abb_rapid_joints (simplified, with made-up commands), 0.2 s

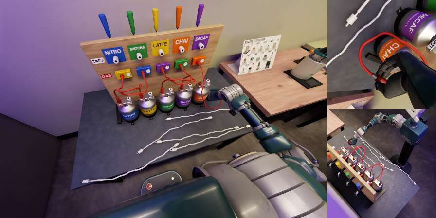R joints -11 55 10 106 31 -62 -76, 475 -520 172, 40 -81 -44, 46 59 -67, 11, tips 15 35 123, 22 62 125, 6 61 124, -10 42 56, -22 42 51. Torso joints 730. Base. Head -16 56. Camera 120 -26 720, 54 -15 -83, -28 -96 0
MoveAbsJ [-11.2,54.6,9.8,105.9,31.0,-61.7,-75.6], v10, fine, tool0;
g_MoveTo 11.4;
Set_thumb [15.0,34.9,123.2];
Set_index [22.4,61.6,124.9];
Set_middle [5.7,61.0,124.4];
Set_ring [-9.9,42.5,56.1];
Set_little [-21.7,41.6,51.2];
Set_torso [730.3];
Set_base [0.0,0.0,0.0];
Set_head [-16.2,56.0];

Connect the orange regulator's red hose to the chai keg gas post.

MoveAbsJ [-6.2,58.6,1.3,106.7,27.3,-66.7,-79.2], v200, fine, tool0;
g_MoveTo 0.5;
Set_thumb [18.1,68.0,107.2];
Set_index [20.4,43.2,117.6];
Set_middle [5.4,43.3,115.6];
Set_ring [-10.0,42.7,55.8];
Set_little [-21.0,40.8,51.7];
Set_base [0.1,0.0,0.0];
